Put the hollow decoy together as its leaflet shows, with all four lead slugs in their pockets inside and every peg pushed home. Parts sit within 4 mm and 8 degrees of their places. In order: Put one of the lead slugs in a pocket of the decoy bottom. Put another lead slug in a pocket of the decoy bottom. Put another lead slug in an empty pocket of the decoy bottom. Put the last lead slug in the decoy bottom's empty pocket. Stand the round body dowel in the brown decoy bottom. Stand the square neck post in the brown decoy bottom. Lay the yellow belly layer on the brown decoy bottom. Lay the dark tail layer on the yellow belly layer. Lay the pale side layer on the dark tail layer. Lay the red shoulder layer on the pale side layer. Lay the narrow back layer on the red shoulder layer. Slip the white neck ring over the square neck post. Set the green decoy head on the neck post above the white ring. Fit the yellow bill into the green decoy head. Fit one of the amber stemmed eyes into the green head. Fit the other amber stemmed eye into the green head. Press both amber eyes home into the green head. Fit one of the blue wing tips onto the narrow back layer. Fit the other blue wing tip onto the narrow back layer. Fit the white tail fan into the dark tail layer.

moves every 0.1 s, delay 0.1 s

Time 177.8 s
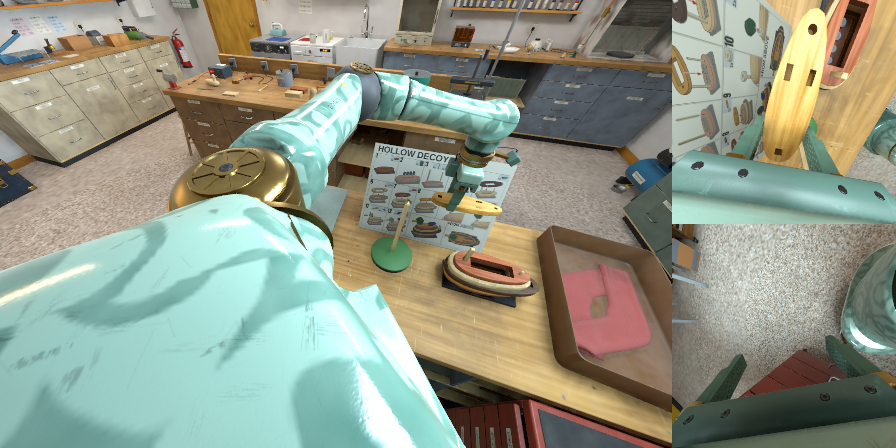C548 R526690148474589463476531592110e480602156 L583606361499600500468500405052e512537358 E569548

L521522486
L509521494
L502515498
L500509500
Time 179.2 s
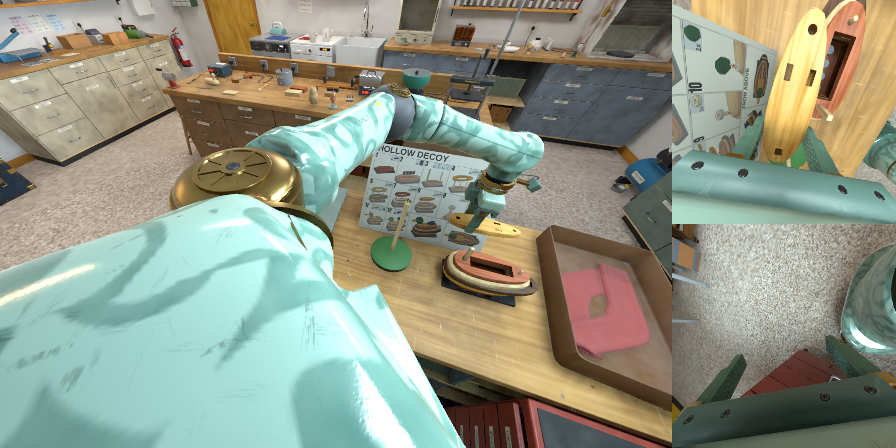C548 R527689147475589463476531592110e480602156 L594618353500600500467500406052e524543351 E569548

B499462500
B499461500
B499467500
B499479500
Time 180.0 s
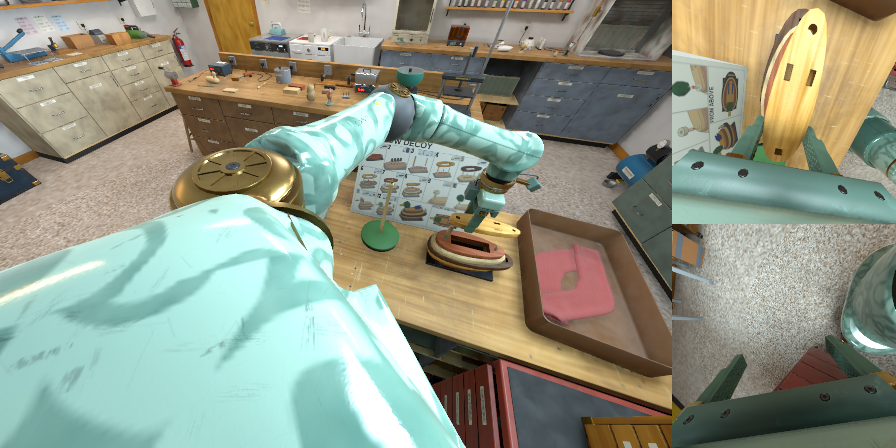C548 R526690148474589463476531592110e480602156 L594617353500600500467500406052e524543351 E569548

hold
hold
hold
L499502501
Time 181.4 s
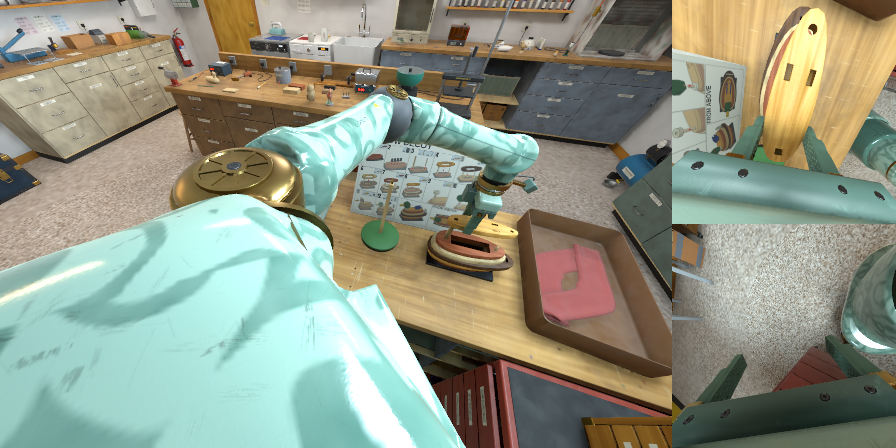C548 R526690148474589463476531592110e480602156 L593619354501600499468499405052e523544352 E569548

L500509500
L500508500
L500505500
L499503500
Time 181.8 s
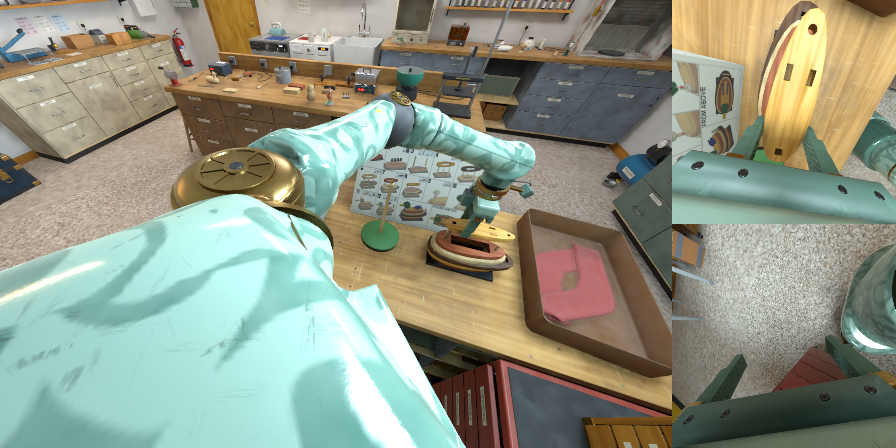C548 R526690148474589463476531592110e480602156 L593623353500600499468499405052e524546351 E569548

hold
hold
hold
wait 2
L500509500
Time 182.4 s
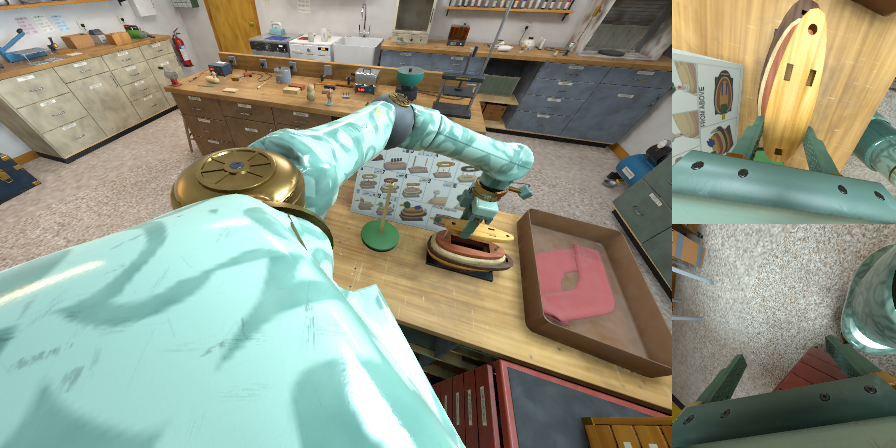C548 R526690148474589463476531592110e480602156 L593623353500600499468499405052e524546351 E569548

L500518500
L500521500501500500500
L500518500
L500512500
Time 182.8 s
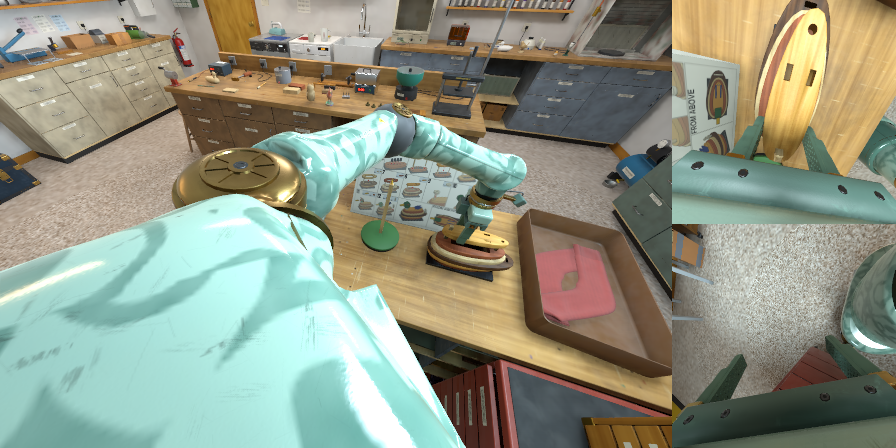C548 R526690148474589463476531592110e480602156 L593631353499600499468499405052e525550350 E569548

L500506500
L500502500
hold
hold
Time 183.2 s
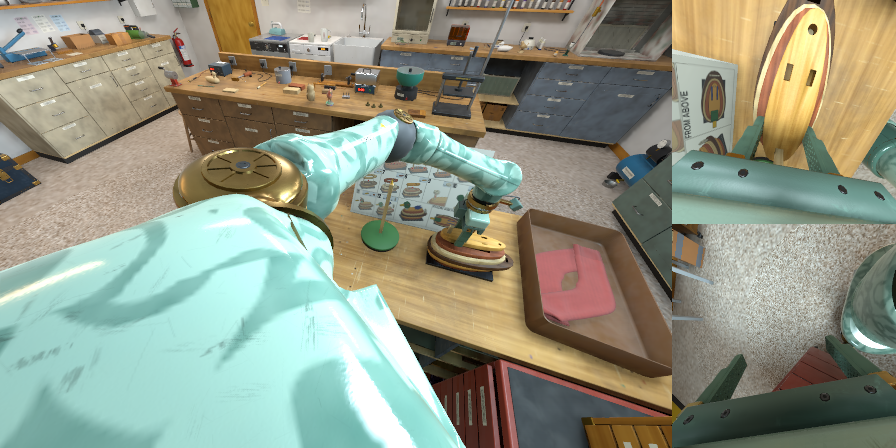C548 R526690148474589463476531592110e480602156 L593633354500600500468500405052e526552349 E569548

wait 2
L500503500
L500507500
L500507500
L500503500
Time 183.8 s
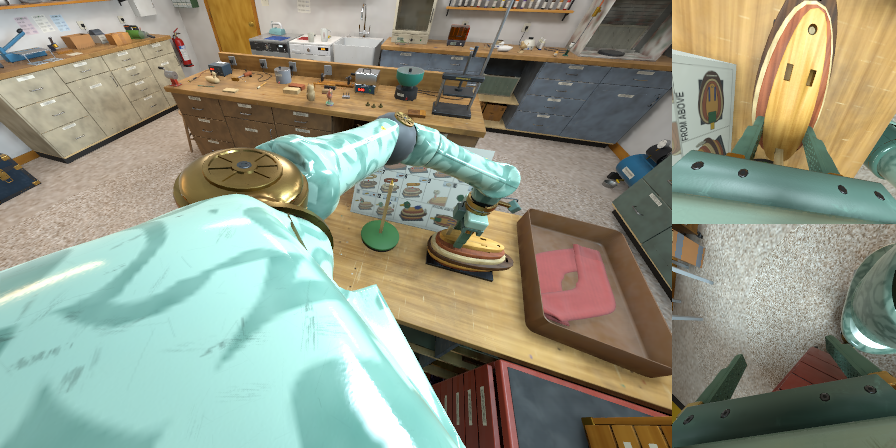C548 R526690148474589463476531592110e480602156 L593635354499600500467499405052e526553349 E569548

L500501500
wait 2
L499501500500500500510
L499501500500500500507
hold
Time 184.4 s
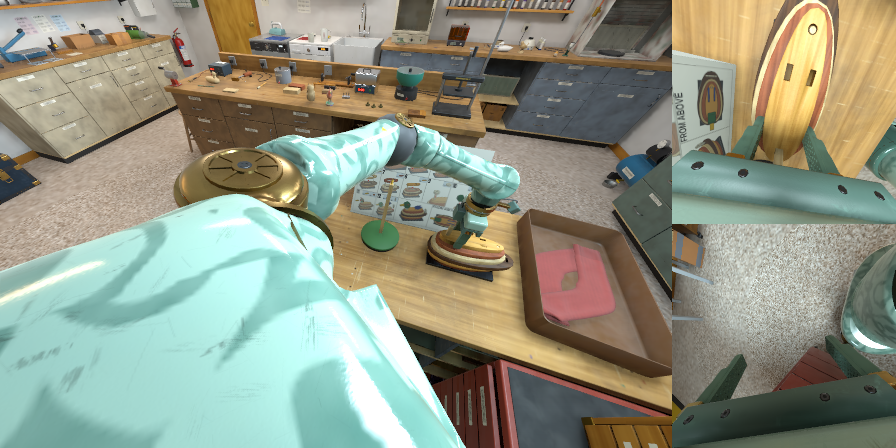C548 R526690148474589463476531592110e480602156 L593636354500600500468500405054e527553348 E569548

hold
L500495500
L500488500
L498476499
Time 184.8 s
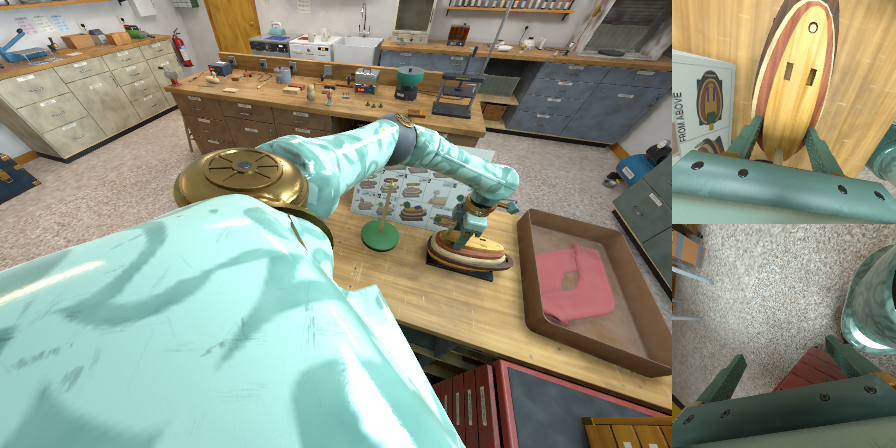C548 R526690148474589463476531592110e480602156 L593636354500600500468500405059e526553349 E569548

L494463498500499500500
L484459497500495500491e481471516
L470464494499490500500
L457476492499486500500
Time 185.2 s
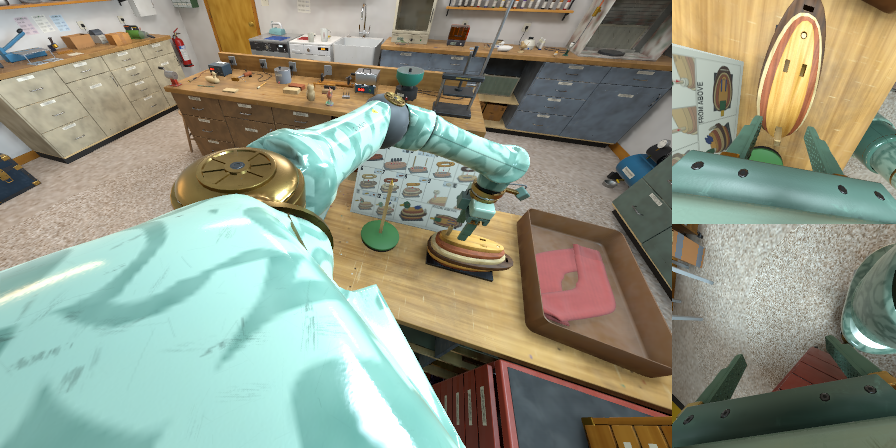C548 R526690148474589463476531592110e480602156 L590622353500600500470500404050e521544353 E569548

L448490490500484501500
L442501490500483501500
L439507490499482501500
L436509491499482501500
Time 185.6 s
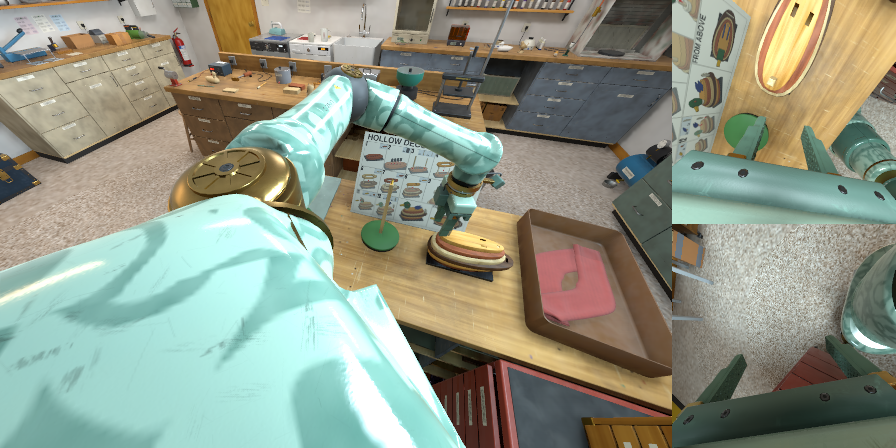C548 R526690148474589463476531592110e480602156 L569616349500600501492501400050e502538362 E569548

L434510494500481501500
L433511497500481501500
L433511499499481501500
L433510501499480501500
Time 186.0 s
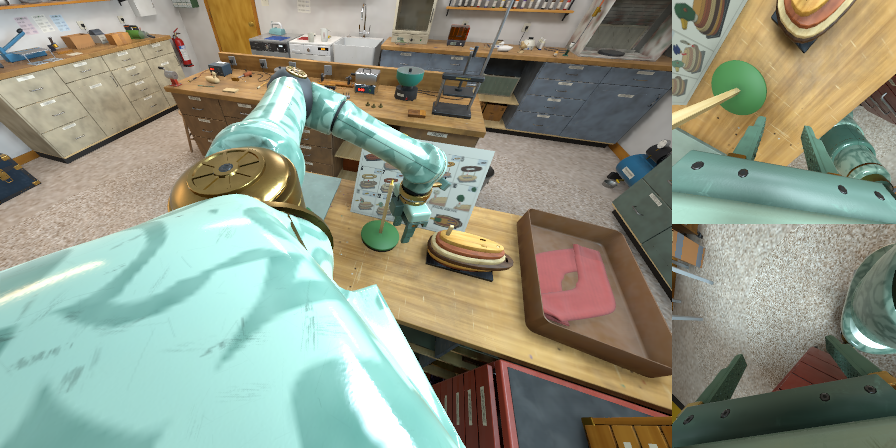C548 R526690148474589463476531592110e480602156 L546620347500600501516500401050e476540365 E569548

L434510504500480501500
L435510508500481501500e432505474
L435510511500481501500e433506467
L436510513500481500500
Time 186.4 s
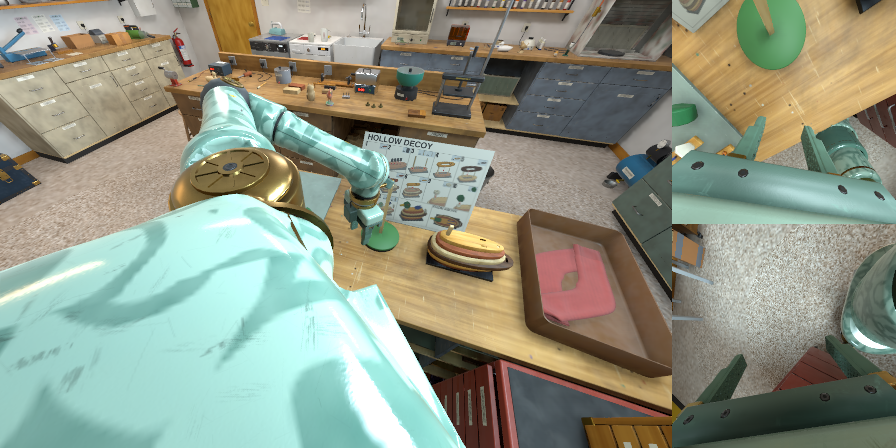C548 R526690148474589463476531592110e480602156 L518624348500600500544500410050e447543357 E569548

L437510515500481501500
L437509519500481501500e453498457
L438509522500481501500e461499458
L440510523501482501500e470501462
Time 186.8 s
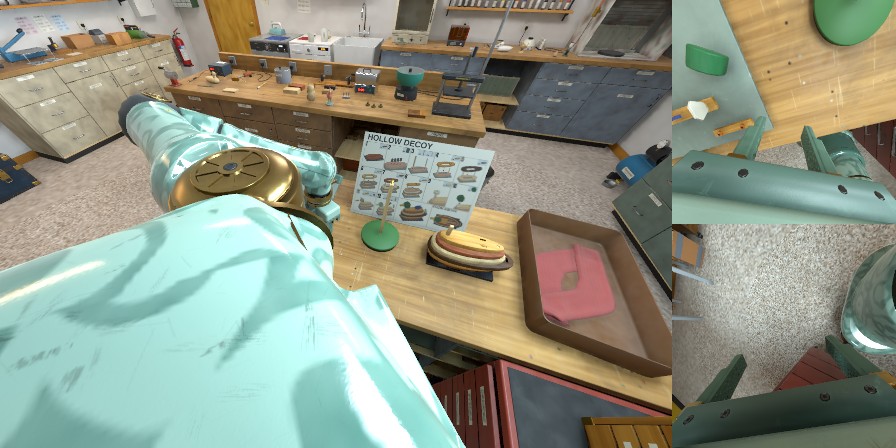C548 R526690148474589463476531592110e480602156 L487629356500600500570500428050e423543340 E569548

L444509523501483501500e478499469
L453509520500486500500e485500477
L464509515500492500500
L475509510500496501500e497498495
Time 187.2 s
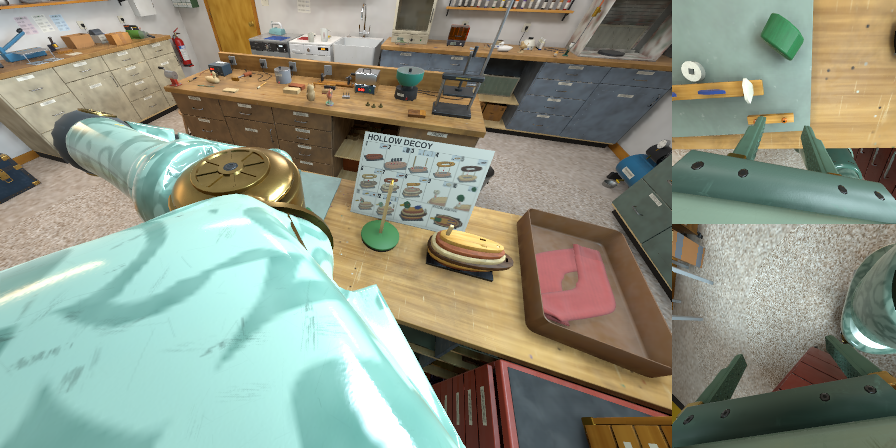C548 R526690148474589463476531592110e480602156 L464633365500600500585499448050e413543326 E569548

L485507506e500494501
L493505504e501494503
L497503502
L498502501
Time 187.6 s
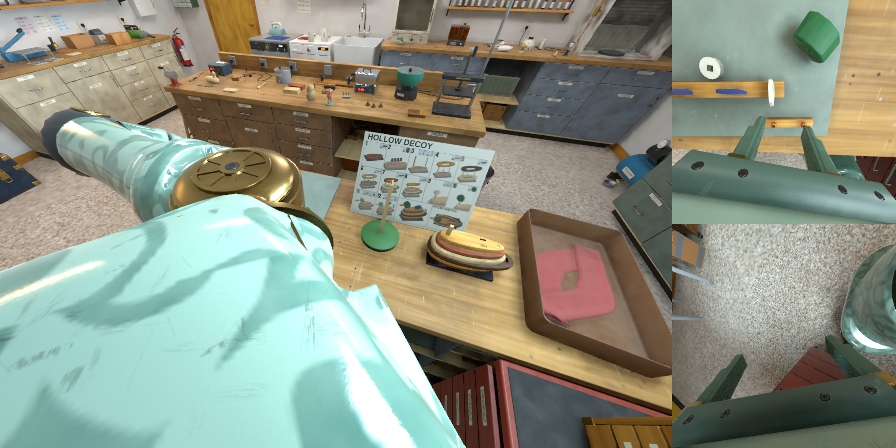C548 R526690148474589463476531592110e480602156 L456636368500600500587500451050e413542325 E569548

hold
hold
hold
B499502500
B498506500
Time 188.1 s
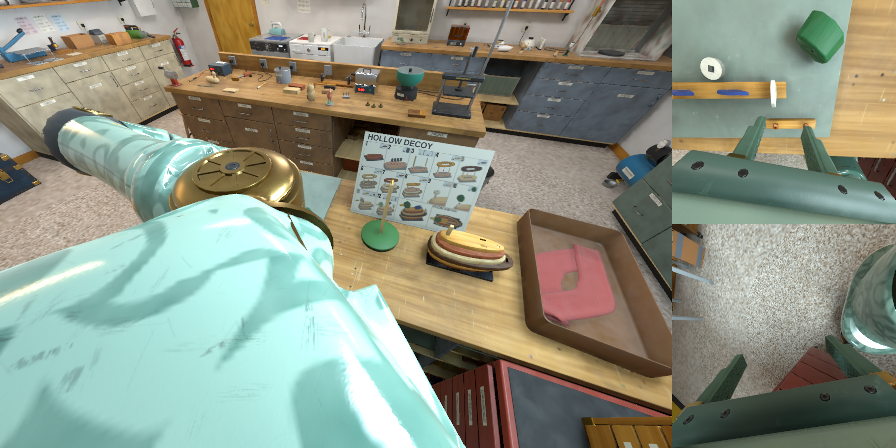C548 R526690148474589463476531592110e480602156 L455637369500600500587500451050e413542326 E569548

L500500500 B495512500
B493519500
B491525500
B489529500
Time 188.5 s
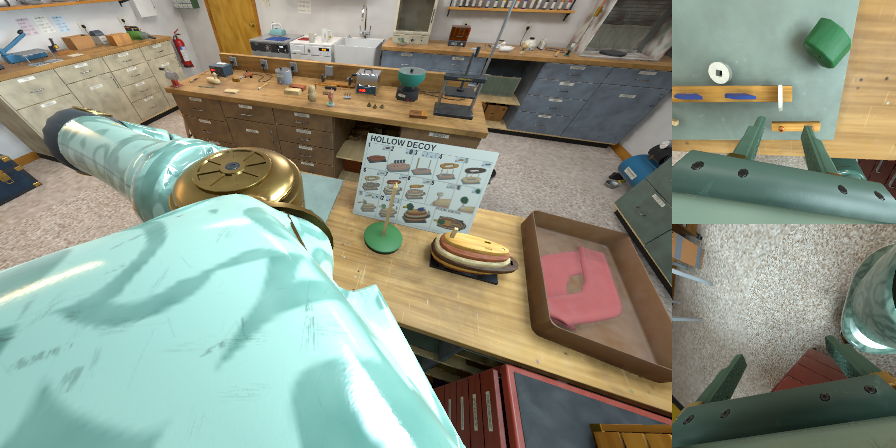C548 R526690148474589463476531592110e480602157 L455637369499600500587500451050e412542326 E569548

B487531500
B487533500
B487533500
B488532500
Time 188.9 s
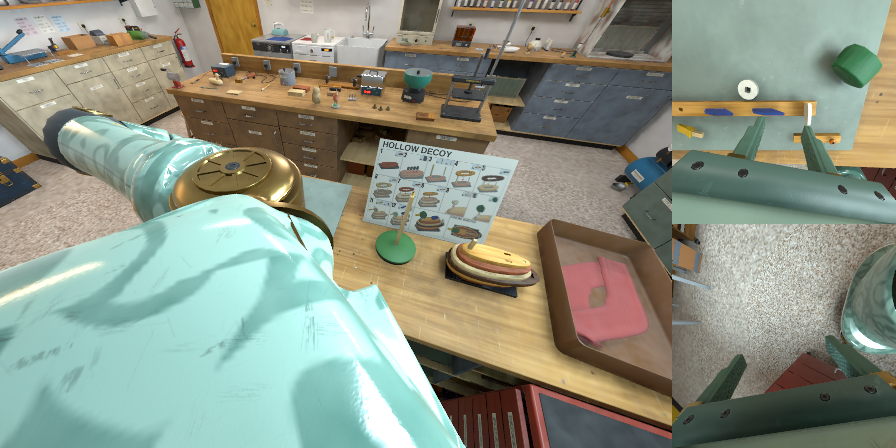C548 R526690148474589463476531592110e480602157 L456637368500600500587500451050e413542326 E569548

B489529500
B491525500
B493519500
B495513500
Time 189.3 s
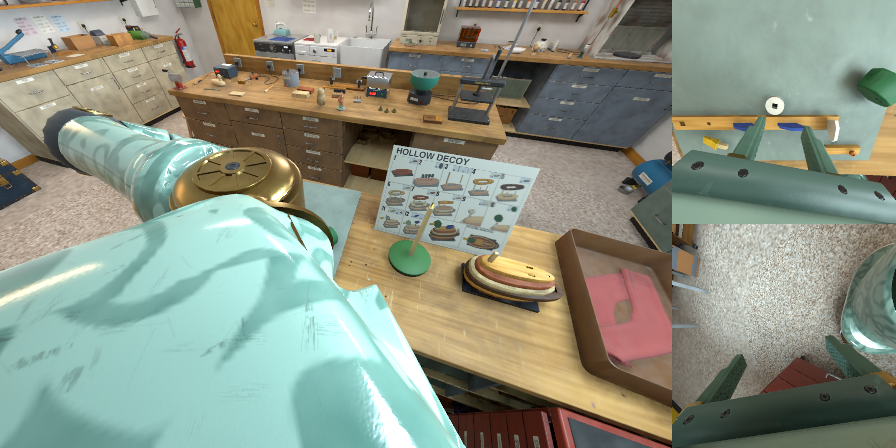C548 R527690148475589463476531592110e480602156 L456637368500600500587500451050e413542325 E569548

B497506500
hold
hold
hold
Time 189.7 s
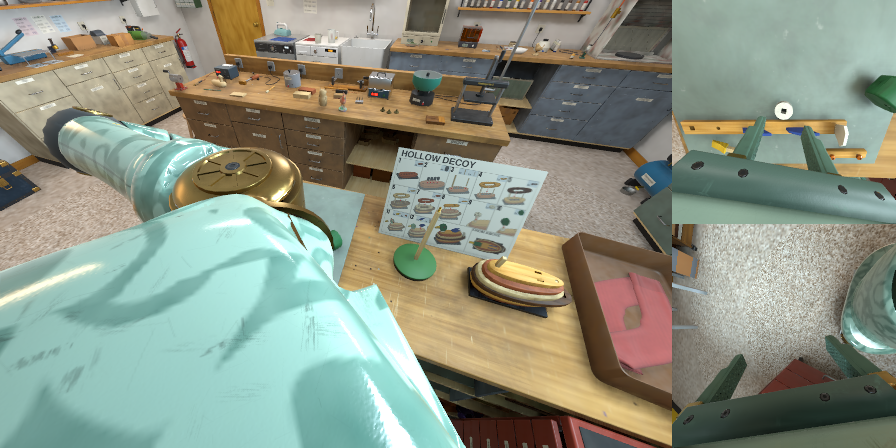C548 R526690148475589463476531592110e480602156 L456637368500600500587500451050e413542326 E569548

hold
L499509499
L498518497500500499500
L499526497e502516502
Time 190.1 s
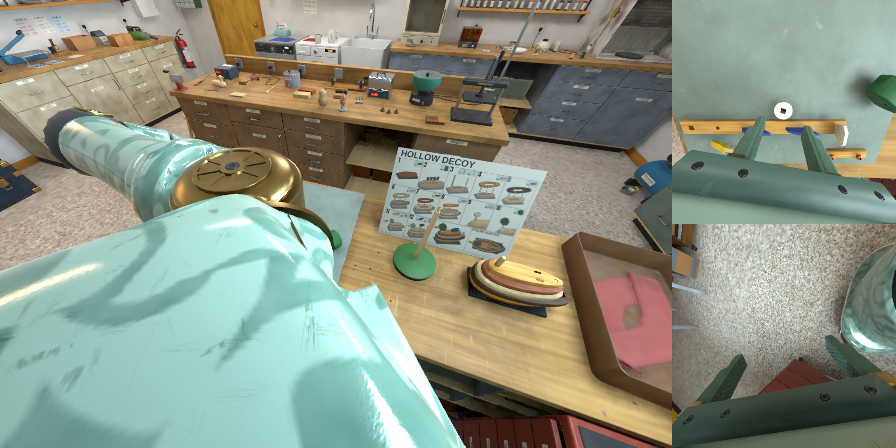C548 R526690148475589463476531592110e480602156 L456638368500600500587500451050e413543326 E569548

Re500500500 L499528499e504519503
L500521500
L500510500
hold
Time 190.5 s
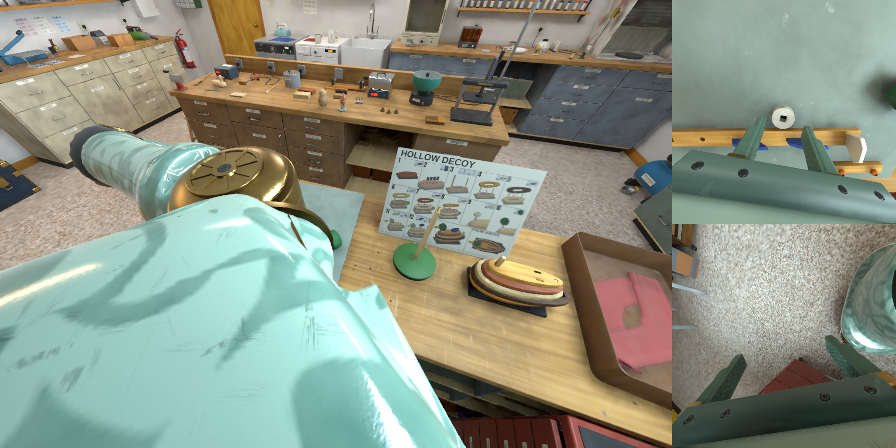C548 R526690148475589463476531592110e480602156 L455649368500600500587499451050e415549327 E569548

L500500499
hold
L500500500
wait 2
L500505501500499500500
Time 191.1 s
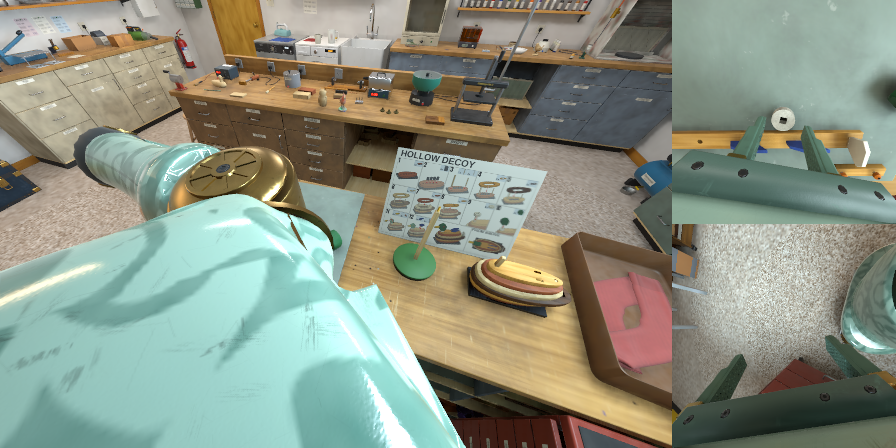C548 R526690148474589463476531592110e480602156 L455650368500600500587499451050e415549328 E569548

L499511502
L499516502
L500517500
L500512499
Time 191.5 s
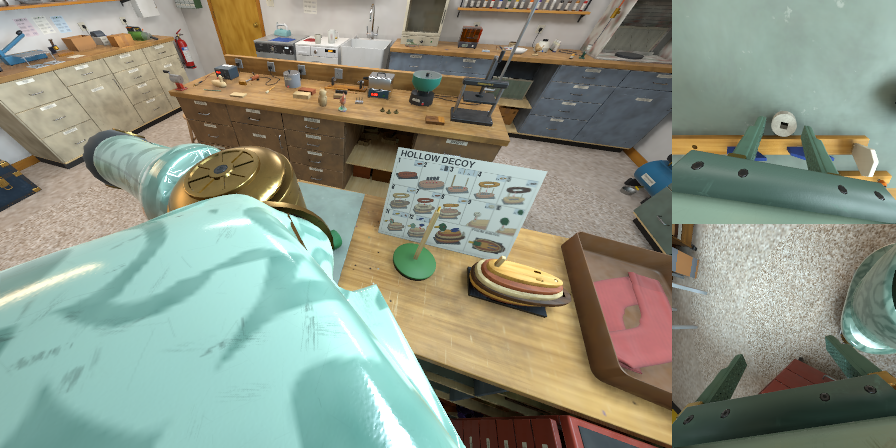C548 R526690148474589463476531592110e480602156 L455653368501600500587499452050e416552329 E569548

L500505500
L500501500
hold
L500500500501500500460
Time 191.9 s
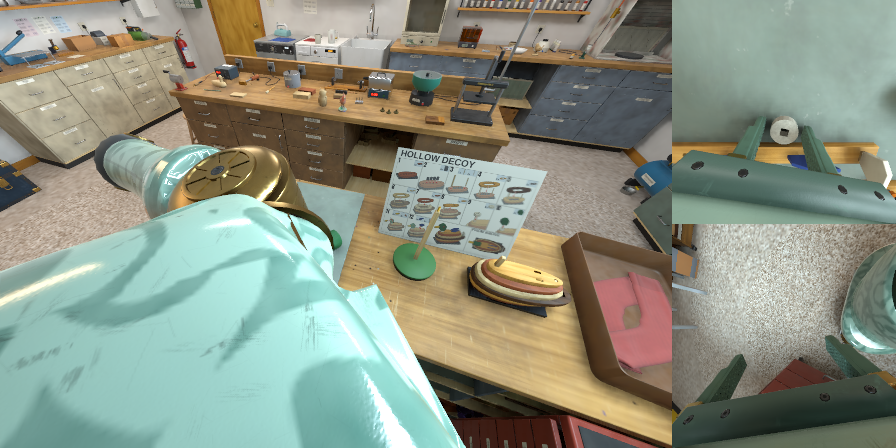C548 R526690148474589463476531592110e480602156 L455658368500600500587499451050e417554330 E569548

L500500500501500500460e498503496
L500500500500500500460
L501499500500500500490
L500499500500500500490
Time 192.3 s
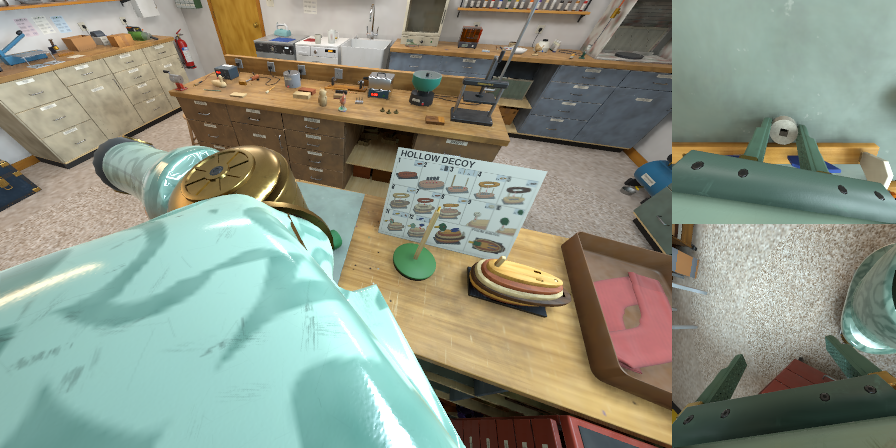C548 R526690148475589463476531592110e480602156 L455658368500600500587500452035e417554329 E569548

L500500499500500500490
hold
hold
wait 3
L500492500
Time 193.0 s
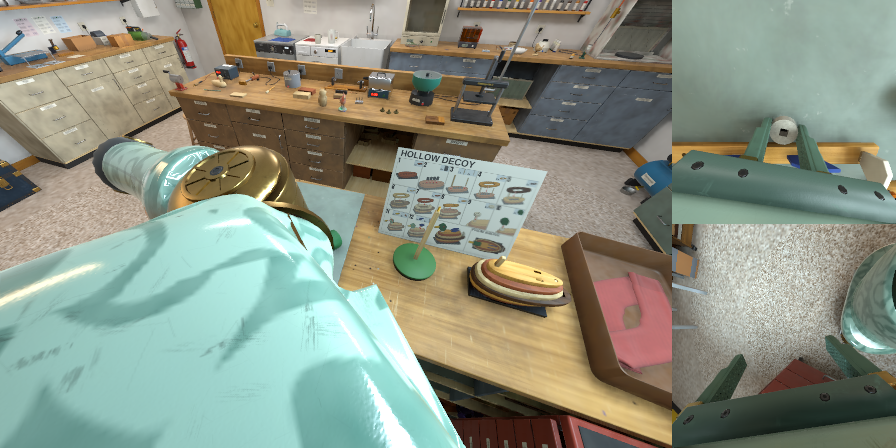C548 R526690148474589463476531592110e480602156 L455658368500600500587500451035e417554329 E569548

L501482500
L504467498e493481495
Re500500500 L510455495500502500500e491475492
L522449487500507500500e494474494
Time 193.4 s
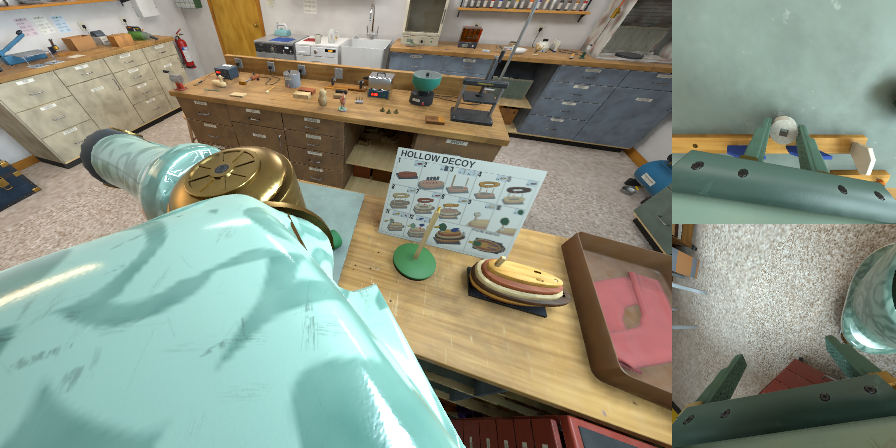C548 R526690148475589463476531592110e480602156 L456650368501600501587500452035e415549328 E569548

L536451480499511500500e499474502
L548459475499513500500e507480513
L555468471499515500500e516489523
L558475470499515500500e522496530
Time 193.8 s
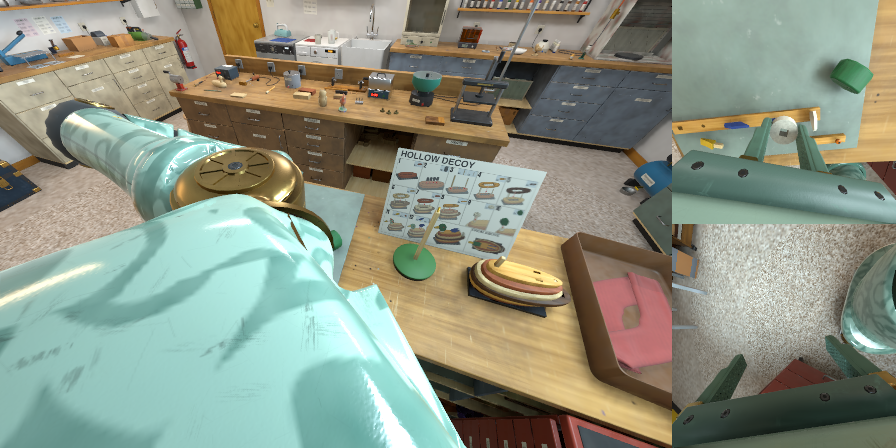C548 R527690148475589463476531592110e481602157 L470630360501600501580500440035e415539329 E569548

L560477470500515500500e531501537
L561478471500515500500e539502542
L562478473499515499500e548503543
L562478476499515499500e555506541
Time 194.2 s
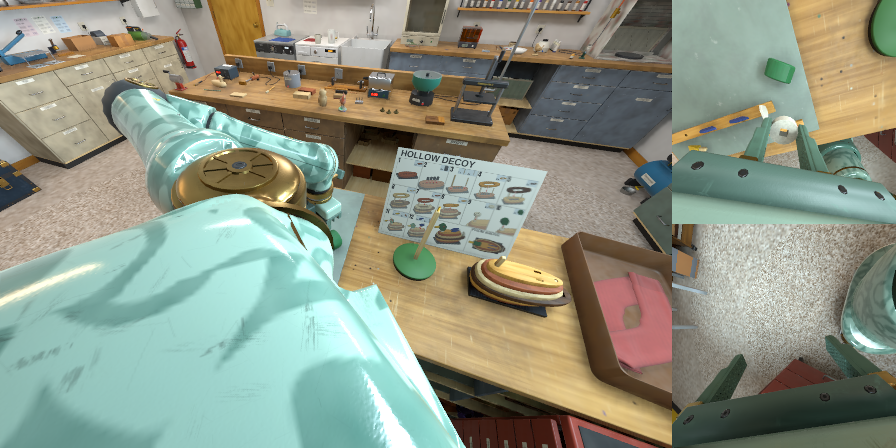C548 R526690148475589463476531592110e480602156 L494619348500600501565501424035e427538344 E569548

L562478478500515500500e562507538
L562478480500515500500
L563478482499514500500
L563478484499514499500
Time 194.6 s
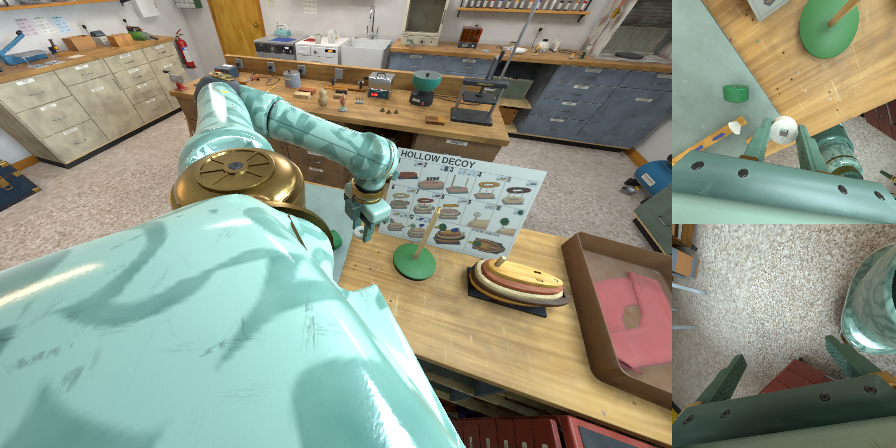C548 R526690148474589463476531592110e480602156 L521610338500600500546500411035e454541360 E569548

L564478485500515499500
L564478487500515499500
L565478490500515499500
L565478493500514499500
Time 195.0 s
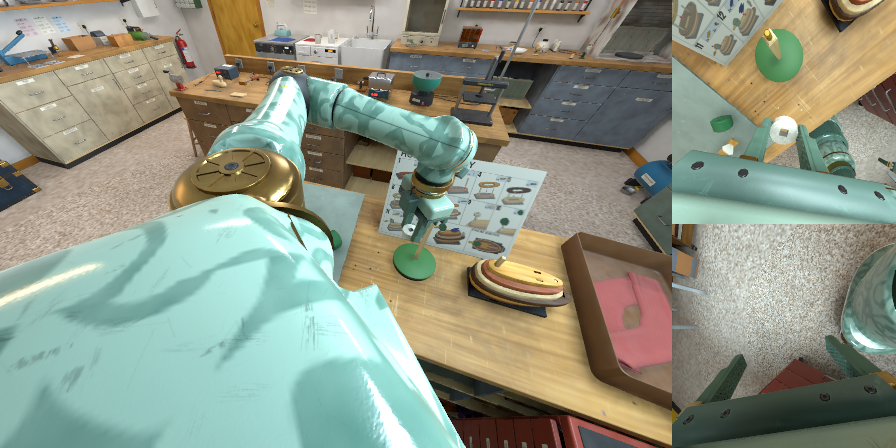C548 R526690148474589463476531592110e480602156 L548601332500600500526500403035e484540365 E569548

L565478495500514500500
L564478497500515499500
L562480498501514499500
L560486500501513499500
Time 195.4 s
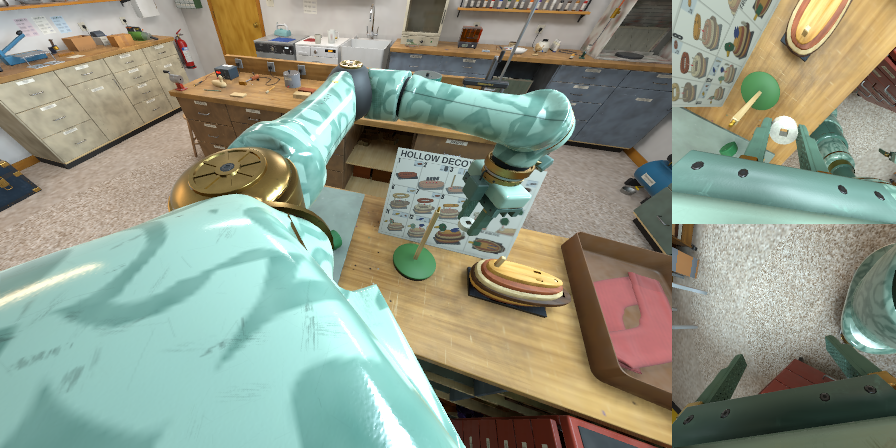C548 R526690148474589463476531592110e480602156 L576591329499600499504499400035e510536359 E569548

L558495502501513499500
L552515503500513499500
L544534503501513499500
L531550503501513498500
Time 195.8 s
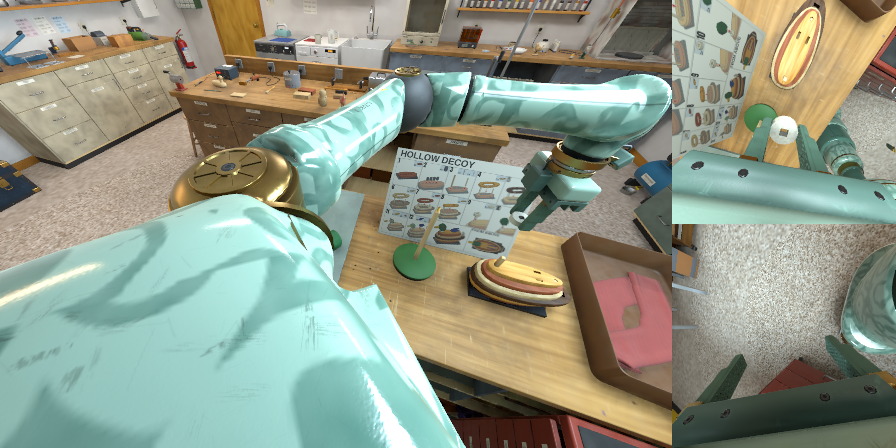C548 R526690148474589463476531592110e480602156 L600589329499600499485499401035e531538347 E569548

L518557502501512498500
L508552503501508499500
L503542503501504499500
L500529503
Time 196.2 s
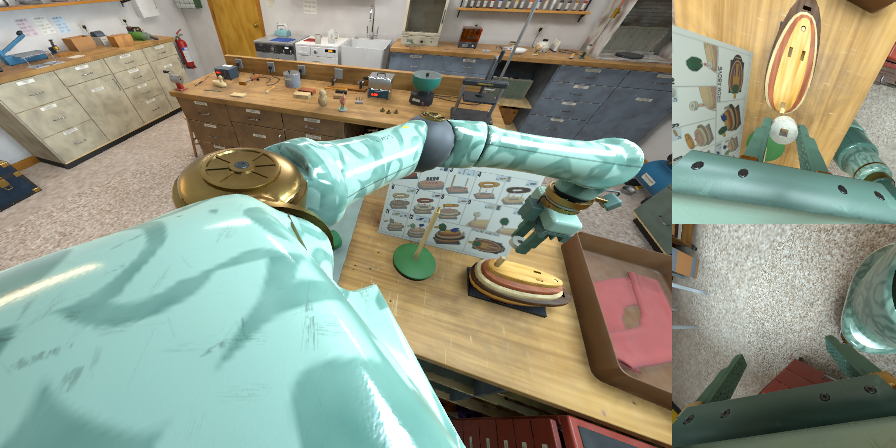C548 R526690148474589463476531592110e480602156 L610608329499600499470499405035e539550338 E569548

L499519502
L499510502
L499505501
hold
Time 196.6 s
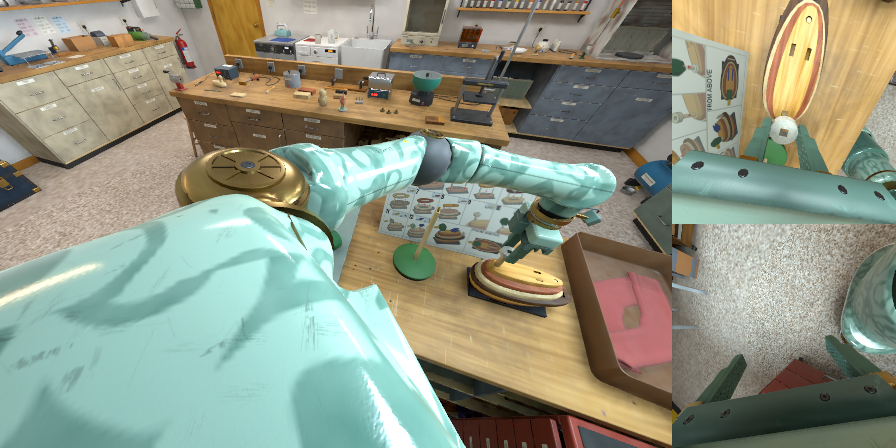C548 R526690148474589463476531592110e480602156 L610619329500600500468500405035e539555336 E569548

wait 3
L500500500
hold
hold
L500504499500501500500
L500509499500502500500
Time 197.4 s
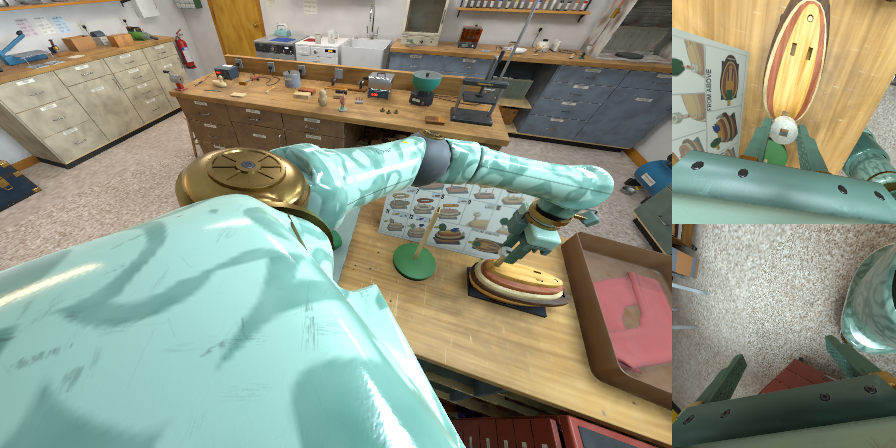C548 R526690148474589463476531592110e480602156 L610620329500600500468500405035e539555336 E569548

L500509499
L500506499
L500503500
hold
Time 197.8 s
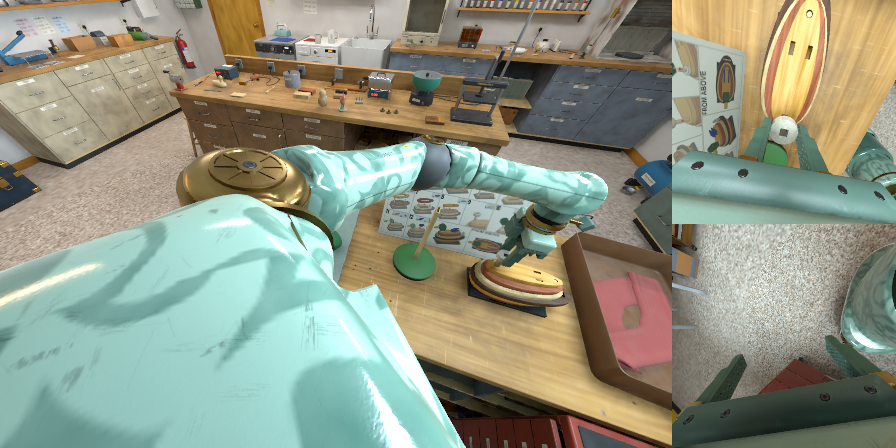C548 R526690148474589463476531592110e480602156 L610624329500600500466500406035e539557335 E569548

hold
hold
hold
L499506500
L499512500
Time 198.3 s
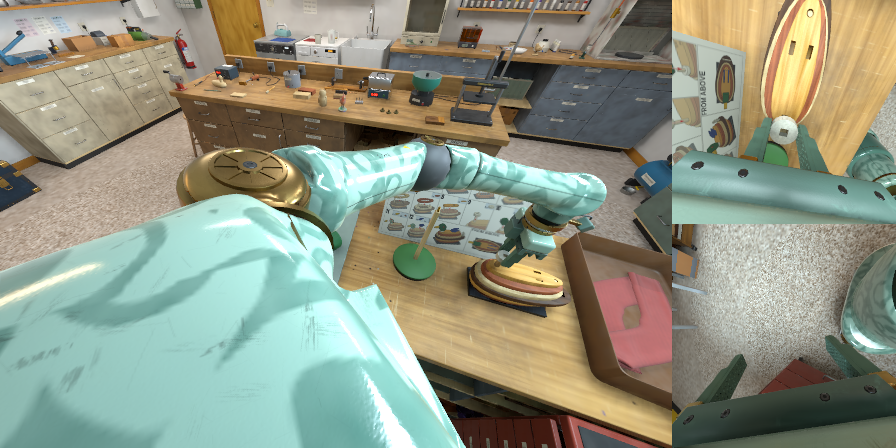C548 R526690148474589463476531592110e480602156 L611624329500600500466500406035e539558335 E569548

L500517499500499499500e500505498
L500518499
L500513499
L500506499
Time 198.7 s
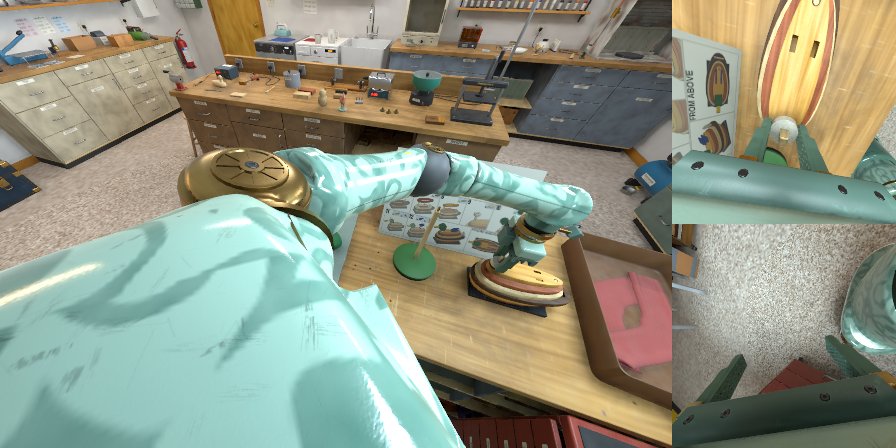C548 R526690148474589463476531592110e480602156 L610631329501600500467500406035e539560334 E569548

L500502500
hold
hold
L500501500500499500510
hold
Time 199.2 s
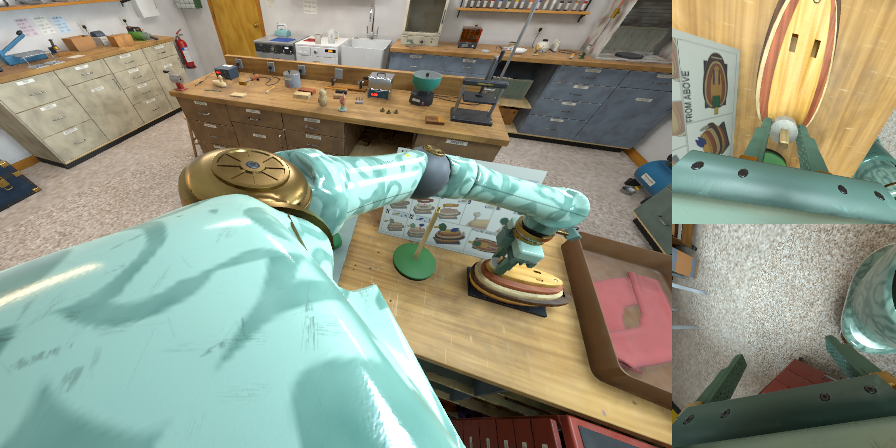C548 R526690148474589463476531592110e480602156 L611632329501600500467501406035e540561333 E569548

L500501500500500500500
hold
L499496500
L499489500
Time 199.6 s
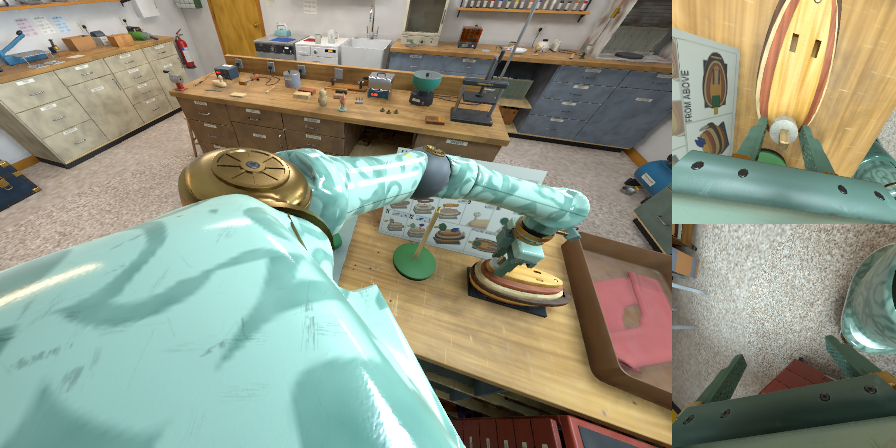C548 R526690148474589463476531592110e480602156 L610632329501600500467500405045e540561333 E569548

L497479499
L491471497500501500500
L481471494500503500507
L468480490500504500500
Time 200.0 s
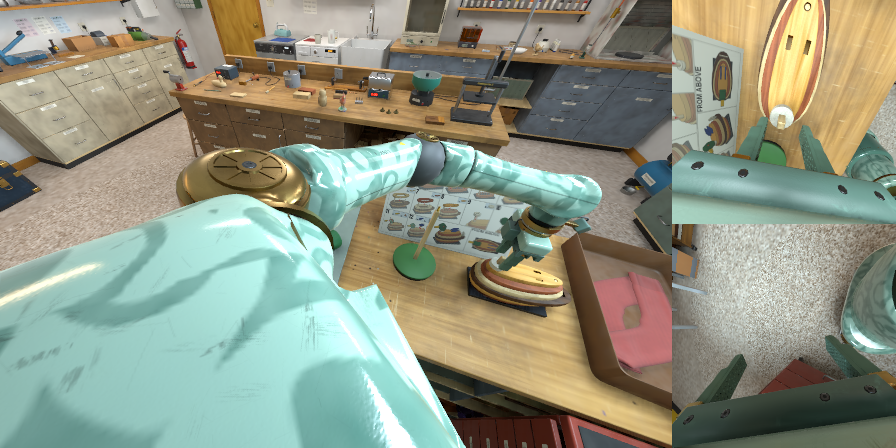C548 R526690148474589463476531592110e480602156 L608623328501600500466501406045e537557338 E569548

L458491487499506501500
L452500485499507501500
L447506484499508501500
L443508485500508501500
